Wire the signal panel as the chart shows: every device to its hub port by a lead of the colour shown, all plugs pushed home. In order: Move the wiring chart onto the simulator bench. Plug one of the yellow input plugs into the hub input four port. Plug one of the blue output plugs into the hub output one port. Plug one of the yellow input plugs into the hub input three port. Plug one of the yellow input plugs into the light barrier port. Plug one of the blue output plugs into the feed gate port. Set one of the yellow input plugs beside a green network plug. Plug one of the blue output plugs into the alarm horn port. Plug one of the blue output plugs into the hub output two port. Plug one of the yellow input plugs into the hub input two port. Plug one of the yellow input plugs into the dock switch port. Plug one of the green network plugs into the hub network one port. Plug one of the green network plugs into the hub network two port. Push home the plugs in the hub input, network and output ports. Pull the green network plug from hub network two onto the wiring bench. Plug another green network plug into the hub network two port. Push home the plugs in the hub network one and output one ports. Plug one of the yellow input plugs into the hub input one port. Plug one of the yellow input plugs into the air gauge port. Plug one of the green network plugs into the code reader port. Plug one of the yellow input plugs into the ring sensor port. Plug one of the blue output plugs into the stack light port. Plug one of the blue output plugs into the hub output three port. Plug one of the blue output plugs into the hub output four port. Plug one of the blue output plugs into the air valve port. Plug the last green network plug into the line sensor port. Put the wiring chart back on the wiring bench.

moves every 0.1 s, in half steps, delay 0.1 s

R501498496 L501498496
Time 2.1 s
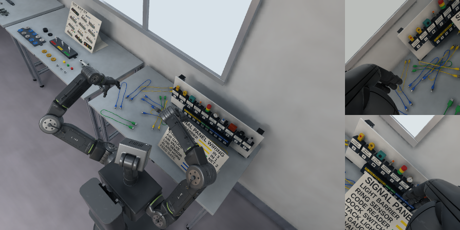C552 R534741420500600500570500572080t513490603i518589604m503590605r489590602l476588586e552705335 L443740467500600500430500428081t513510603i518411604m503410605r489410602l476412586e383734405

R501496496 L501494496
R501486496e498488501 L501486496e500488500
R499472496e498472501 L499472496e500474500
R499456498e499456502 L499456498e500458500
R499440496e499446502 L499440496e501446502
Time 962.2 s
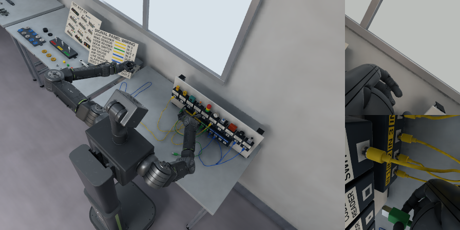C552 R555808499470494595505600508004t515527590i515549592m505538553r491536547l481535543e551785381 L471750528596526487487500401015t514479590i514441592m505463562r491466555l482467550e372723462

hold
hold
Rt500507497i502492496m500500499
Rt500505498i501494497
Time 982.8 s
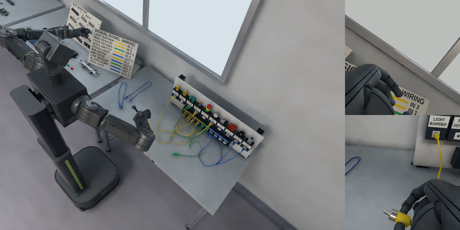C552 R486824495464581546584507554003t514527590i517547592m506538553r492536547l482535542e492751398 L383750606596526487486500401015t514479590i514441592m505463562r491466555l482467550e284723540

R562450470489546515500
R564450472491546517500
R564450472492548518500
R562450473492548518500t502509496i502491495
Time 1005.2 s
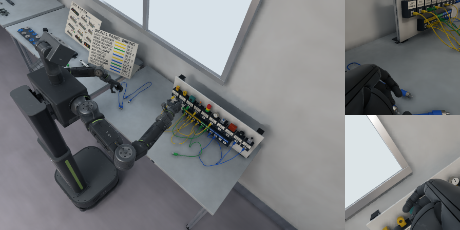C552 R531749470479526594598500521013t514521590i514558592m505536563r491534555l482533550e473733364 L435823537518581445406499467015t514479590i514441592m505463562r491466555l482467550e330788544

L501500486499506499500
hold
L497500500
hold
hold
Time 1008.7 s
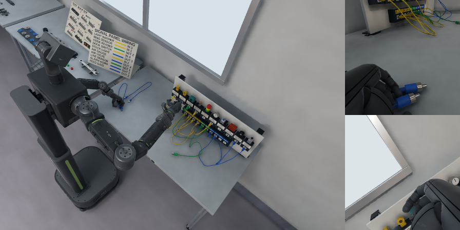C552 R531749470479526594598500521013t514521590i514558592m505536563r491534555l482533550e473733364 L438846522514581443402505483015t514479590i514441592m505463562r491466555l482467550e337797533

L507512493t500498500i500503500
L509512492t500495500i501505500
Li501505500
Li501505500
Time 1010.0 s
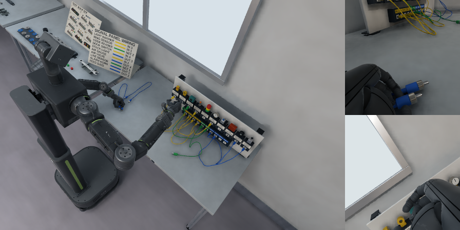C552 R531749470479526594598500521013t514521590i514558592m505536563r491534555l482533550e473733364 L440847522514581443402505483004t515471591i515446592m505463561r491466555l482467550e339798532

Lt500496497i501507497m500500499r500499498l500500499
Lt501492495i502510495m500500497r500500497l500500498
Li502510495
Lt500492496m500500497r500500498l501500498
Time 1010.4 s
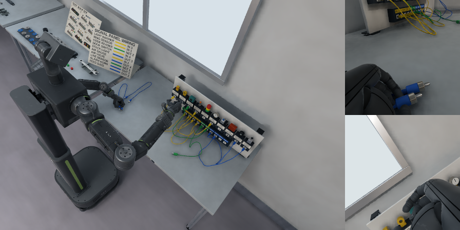C552 R531749470479526594598500521013t514521590i514558592m505536563r491534555l482533550e473733364 L440847522514581443402505483002t515470590i515449591m506463560r491466553l482467549e339798532

Lt500492496m500500497r500500498l501499498
Lr500500498
Lm500500497r500500498l500500498
hold
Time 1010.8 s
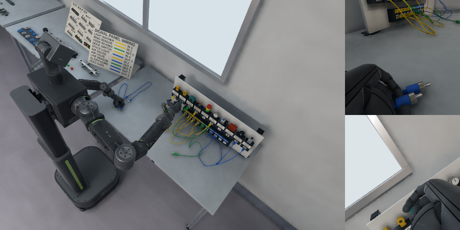C552 R531749470479526594598500521013t514521590i514558592m505536563r491534555l482533550e473733364 L440847521514581443402505483002t515470589i516449590m506463556r491466551l483466546e339798532

Lm500500498r500499498l500500498
hold
hold
Lm500499499r500499498l500499499
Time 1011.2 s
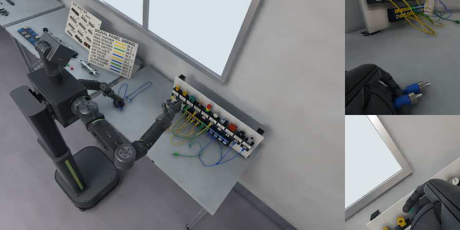C552 R531749470479526594598500521013t514521590i514558592m505536563r491534555l482533550e473733364 L440847521514581443402505483001t515470589i516449590m506463554r492465549l482466544e339798532

hold
hold
hold
hold
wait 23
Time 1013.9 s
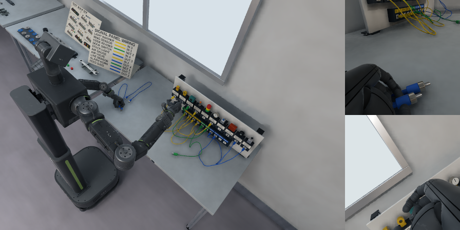C552 R531749470479526594598500521013t514521590i514558592m505536563r491534555l482533550e473733364 L440847521514581443402505483002t515470589i516449590m506462553r492465547l482465543e339798532

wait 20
L496486498t500491496i501509496r500499500
L496466501t501490496i502510496
L495430507497500500500t501490495
L496404514494496500500t500493497i501507497
L496398520484490503500t500495497i499506497r500500499
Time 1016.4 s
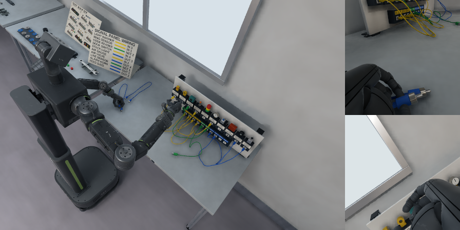C552 R531750470479526594598500521013t514521590i514558592m505536563r491534555l482533550e473733364 L439843522514581443402505483002t515470590i517449591m506462553r492464547l482465543e338797533

L495404524473482506500t501493497i500507497
L494416527463478507500t501492496i501509496
L493422528459474505500t501490495
L493424528456474505500t501489495i502510495
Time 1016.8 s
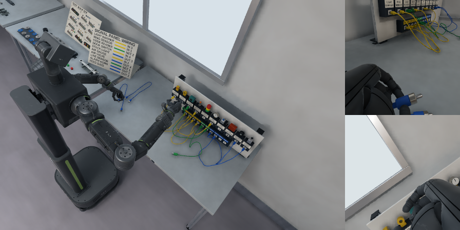C552 R531749470479526594598500521013t514521590i514558592m505536563r491534555l482533550e473733364 L439829525517575436403500475002t515470590i515449591m506462553r492464547l482465543e335794537

L493424528455474503500t501491496i502509496
L494422529455476501500t501492496i501508496
L493422531453476499500t501494497i501507497l500499499
L493422528453476496500t501492497i501508496
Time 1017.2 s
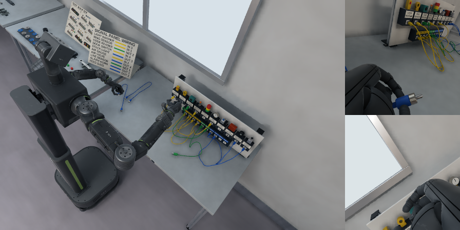C552 R531749470479526594598500521013t514521590i514558592m505536563r491534555l482533550e473733364 L439817529525559423407491463002t514470590i515449591m506462553r492464547l482465543e333793539

L492422526454476493500t501493497i501507497
L492420524454478491500t501492496i501508496
L492416521457480488500t501491495i502509495
L494404517462486488500t501490495i502510495
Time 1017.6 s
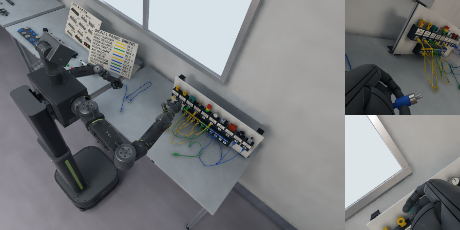C552 R531749470479526594598500521013t514521590i514558592m505536563r491534555l482533550e473733364 L439804533536539415412483455002t514470590i515449591m506462553r492464546l482464542e330792539

L495394515471492486500t501489495
L497384511477496486500i502510495
L497380506480500483500
L497376503481500485500
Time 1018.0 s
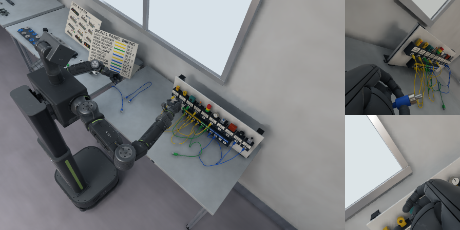C552 R531749470479526594598500521013t514521590i514558592m505536563r491534555l482533550e473733364 L438789535543521412414480453002t514470590i516449591m506462553r492464546l482464542e329791540

L497376500481500485500
L496372498485500487500
L496370498488500489500
L496366498
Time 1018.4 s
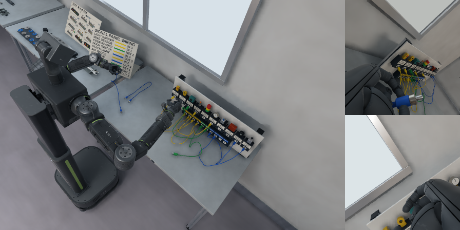C552 R531749470479526594598500521013t514521590i514558592m505536563r491534555l482533550e473733364 L439769535545509411413482454002t514470590i517449591m506462553r492464546l482464542e331789543

L497364500
L497362500
L497360500
L496360498
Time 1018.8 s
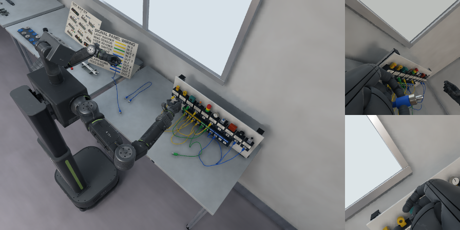C552 R531749470479526594598500521013t514521590i514558592m505536563r491534555l482533550e473733364 L439749535545506411412483455002t514470590i517449591m506462553r492464546l482464542e335782550

L496362498
L496372498
L496386498
L496398498
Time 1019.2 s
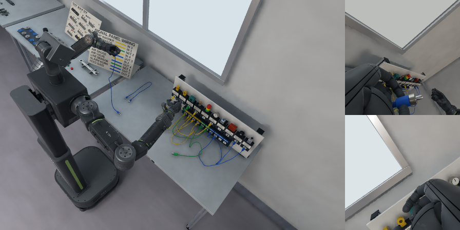C552 R531749470479526594598500521013t514521590i514558592m505536563r491534555l482533550e473733364 L439728535545506411412483455002t514470590i517449591m506462553r492464546l482464542e342773558

L496404498
L494408500t503490495
L496410501
L496410498
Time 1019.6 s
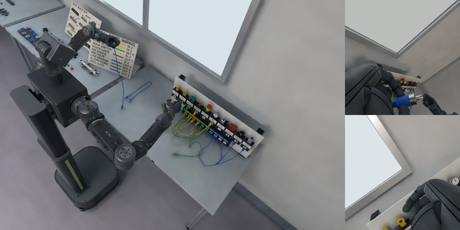C552 R531749470479526594598500521013t514521590i514558592m505536563r491534555l482533550e473733364 L439713535545506411412483455002t514470590i517449591m506462553r492464546l482464542e347764563

L496410498
L496410498
L496412498
L496412498
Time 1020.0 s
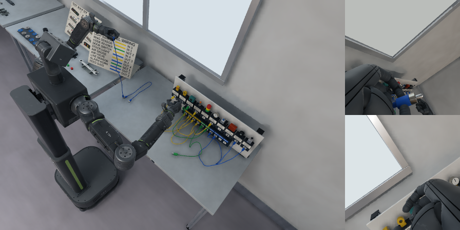C552 R531749470479526594598500521013t514521590i514558592m505536563r491534555l482533550e473733364 L438700535545506411412483455002t515470590i517449591m506462553r492464546l482464542e353755566

L496414498
L497422500
L497438500
L496458498
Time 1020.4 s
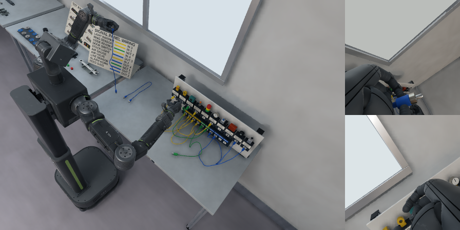C552 R531749470479526594598500521013t514521590i514558592m505536563r491534555l482533550e473733364 L439687535545506411412483455002t515470590i517449591m506462553r492464546l482464542e358745568

hold
Lt502493497i500507496
Lt501496499i499504498
hold
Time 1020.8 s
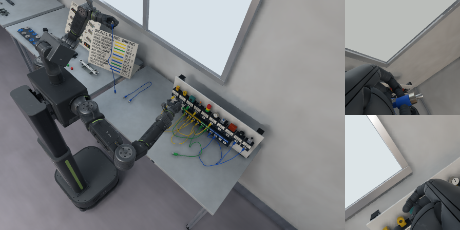C552 R531749470479526594598500521013t514521590i514558592m505536563r491534555l482533550e473733364 L439682535545505411412483455002t515470590i516449591m506462553r492464546l482464542e359741568

Lt501496498
hold
hold
hold
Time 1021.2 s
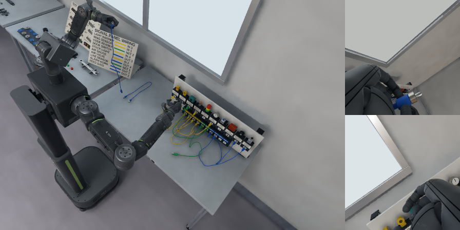C552 R531749470479526594598500521013t514521590i514558592m505536563r491534555l482533550e473733364 L439682535545505411412483455003t516471590i515449591m506462553r492464546l482464542e359741568

L494500500
hold
hold
hold
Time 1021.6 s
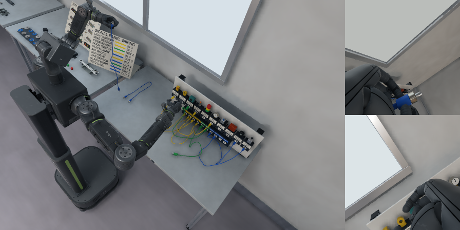C552 R531749470479526594598500521013t514521590i514558592m505536563r491534555l482533550e473733364 L438682535545505411412483455003t516471590i515449591m506462553r492464546l482464542e359742568

hold
hold
hold
hold
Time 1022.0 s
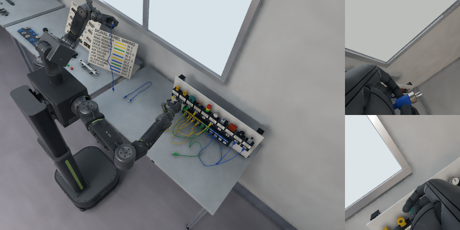C552 R531749470479526594598500521013t514521590i514558592m505536563r491534555l482533550e473733364 L438682535545505411412483455003t516471590i515449591m506462553r492464546l482464542e359742568

hold
Lt499495498
hold
hold
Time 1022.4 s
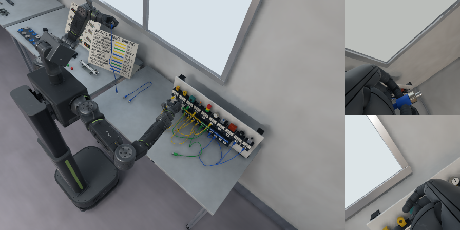C552 R531749470479526594598500521013t514521590i514558592m505536563r491534555l482533550e473733364 L438682535545505411412483455003t516471590i515449591m506462553r492464546l482464542e359742568

hold
hold
hold
hold
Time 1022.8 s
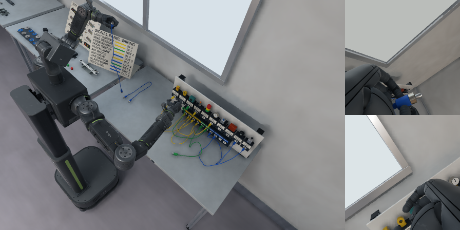C552 R531749470479526594598500521013t514521590i514558592m505536563r491534555l482533550e473733364 L438682535545505411412483455003t515471590i515449591m506462553r492464546l482464542e359742568

hold
hold
hold
hold
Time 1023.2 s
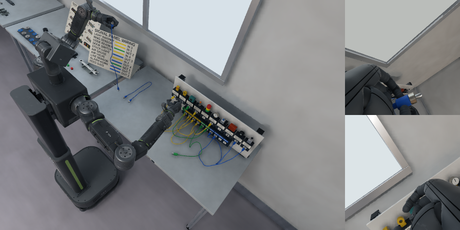C552 R531749470479526594598500521013t514521590i514558592m505536563r491534555l482533550e473733364 L438682535545505411412483455003t515471590i515449591m506462553r492464546l482464542e359742568

hold
hold
hold
hold
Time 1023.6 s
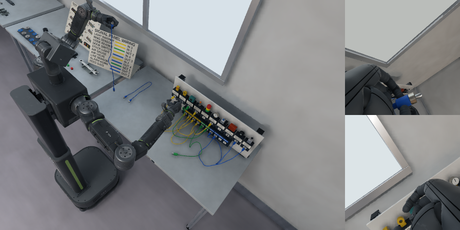C552 R531749470479526594598500521013t514521590i514558592m505536563r491534555l482533550e473733364 L438682535545505411412483455003t515471590i515449591m506462553r492464546l482464542e359742568

hold
hold
hold
hold
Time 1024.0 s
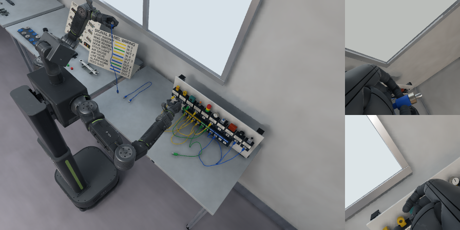C552 R531749470479526594598500521013t514521590i514558592m505536563r491534555l482533550e473733364 L438682535545505411412483455003t515471590i515449591m506462553r492464546l482464542e359742568

hold
hold
hold
hold
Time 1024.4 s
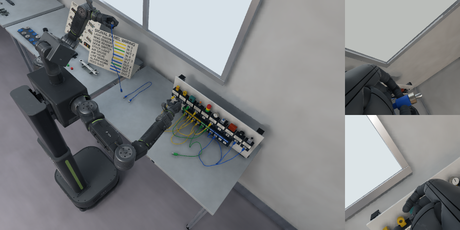C552 R531749470479526594598500521013t514521590i514558592m505536563r491534555l482533550e473733364 L438682535545505411412483455003t515471590i515449591m506462553r492464546l482464542e359742568

hold
hold
hold
hold
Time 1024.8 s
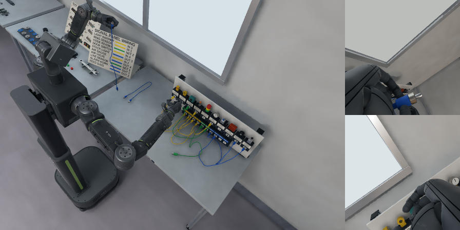C552 R531749470479526594598500521013t514521590i514558592m505536563r491534555l482533550e473733364 L438682535545505411412483455003t515471590i515449591m506462553r492464546l482464542e359742568

hold
hold
hold
hold
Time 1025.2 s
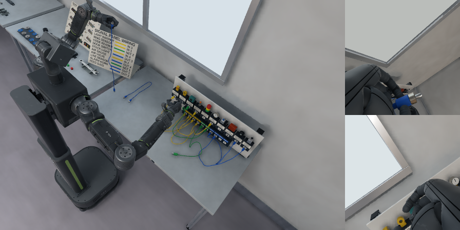C552 R531749470479526594598500521013t514521590i514558592m505536563r491534555l482533550e473733364 L438682535545505411412483455003t515471590i515449591m506462553r492464546l482464542e359742568

hold
hold
hold
hold
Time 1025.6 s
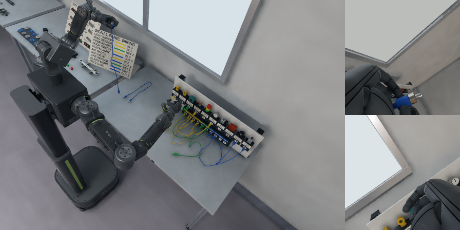C552 R531749470479526594598500521013t514521590i514558592m505536563r491534555l482533550e473733364 L438682535545505411412483455003t515471590i515449591m506462553r492464546l482464542e359742568

hold
hold
hold
hold
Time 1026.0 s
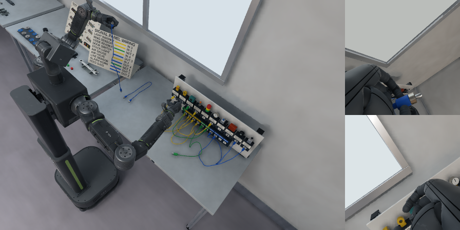C552 R531749470479526594598500521013t514521590i514558592m505536563r491534555l482533550e473733364 L438682535545505411412483455003t515471590i515449591m506462553r492464546l482464542e359742568

hold
hold
hold
hold
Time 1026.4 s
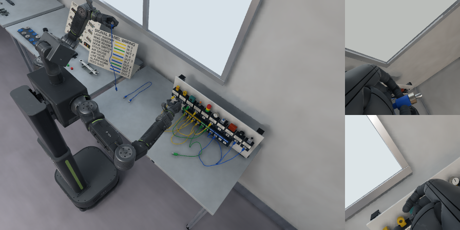C552 R531749470479526594598500521013t514521590i514558592m505536563r491534555l482533550e473733364 L438682535545505411412483455003t515471590i515449591m506462553r492464546l482464542e359742568

hold
hold
hold
hold
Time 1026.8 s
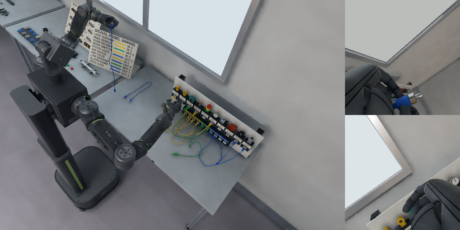C552 R531749470479526594598500521013t514521590i514558592m505536563r491534555l482533550e473733364 L438682535545505411412483455003t515471590i515449591m506462553r492464546l482464542e359742568

hold
hold
Lt499495497
hold
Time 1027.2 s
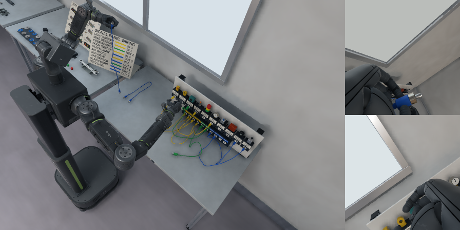C552 R531749470479526594598500521013t514521590i514558592m505536563r491534555l482533550e473733364 L438682535545505411412483455003t515471590i515449591m506462553r492464546l482464542e359742568

hold
hold
B500499500
B500495500
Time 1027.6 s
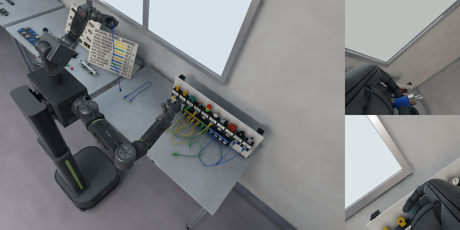C552 R531749470479526594598500521013t514521590i514558592m505536563r491534555l482533550e473733364 L438682535545505411412483455003t513471589i515449591m506462553r492464546l482464542e359742568

B500488500
B500479500
B501471500
B501463501
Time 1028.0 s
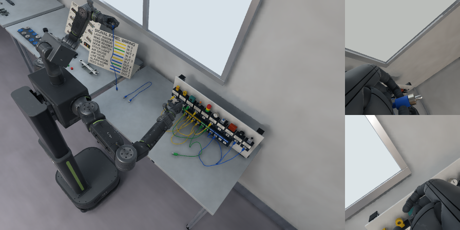C552 R534749468480526594598500521013t514521590i514558592m505536563r491534555l482533550e476733361 L440682533545505411412483455003t513471589i515449591m506462553r492464546l482464542e362742565

L505498493 B501456501
B501450501
B501446500
B501442500
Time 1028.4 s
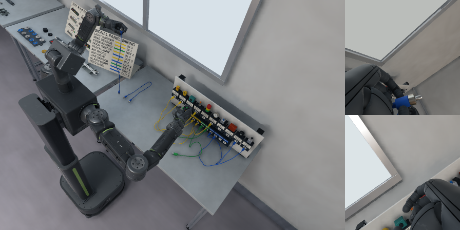C552 R547749456479526594598500522013t514521590i514558592m505536563r491534555l482533550e489733350 L454682521545505411412483455003t513471589i515449591m506462553r492464546l482464542e375742554

B501438501
B501435501
B501433501
B501433500
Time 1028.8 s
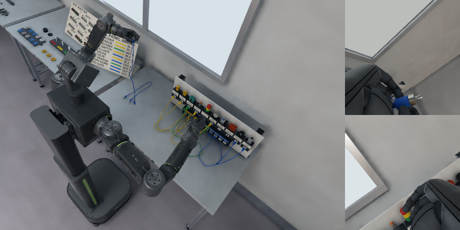C552 R566749440479526594598500522013t514521590i514558592m505536563r491534555l482533550e508733333 L473682505545505411412483455003t513471589i515449591m506462553r492464546l482464542e394742537

Lt502496498 B502435500
B502437501
B501439501
B501443501
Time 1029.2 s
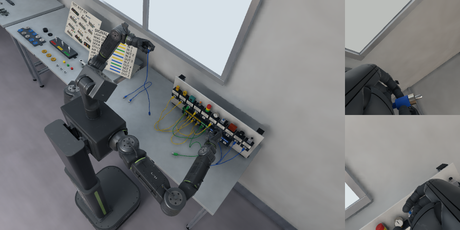C552 R587750421479526594598500522013t514521590i514558592m505536563r491534555l482533550e529733316 L494682486545505411413483455003t514471589i515449591m506462553r492464546l482464542e414742519

B501448500
B501454500
B500461500
B500468501
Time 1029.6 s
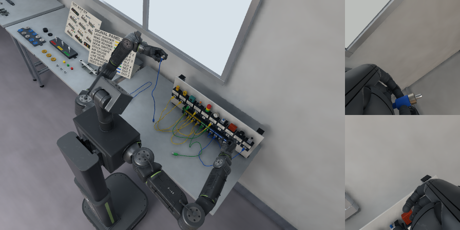C552 R604750407479526594598500522013t514521590i514558592m505536563r491534555l482533550e545733301 L510682472545505411413483454003t514471589i515449591m506462553r492464546l482464542e430742505

B500475501
B501483500
B501492500
hold
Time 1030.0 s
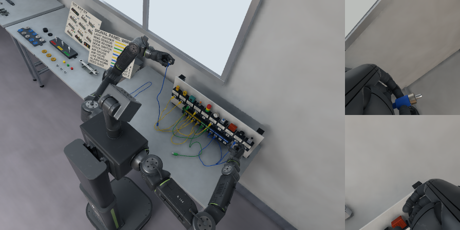C552 R612750400479526594598500522013t514521590i514558592m505536563r491534555l482533550e554733294 L518682465545505411413483454003t514471589i515449591m506462553r492464546l482464542e438742497

hold
hold
hold
hold
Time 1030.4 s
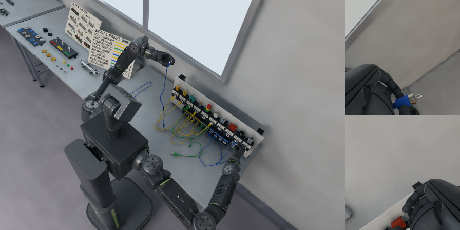C552 R611749401479526594597500522013t514521590i514558592m505536563r491534555l482533550e554733294 L518682466546505411413483454003t514471589i515449591m506462553r492464546l482464542e439742497

hold
hold
hold
hold
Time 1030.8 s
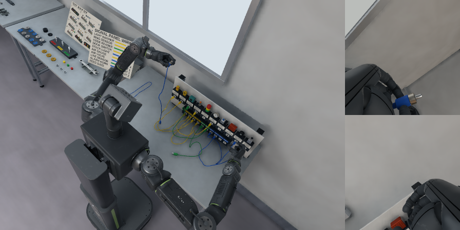C552 R612750400479526594598500522013t514521590i514558592m505536563r491534555l482533550e554733294 L519682465546505411413483454003t514471589i515449591m506462553r492464546l482464542e439742497

hold
hold
hold
hold
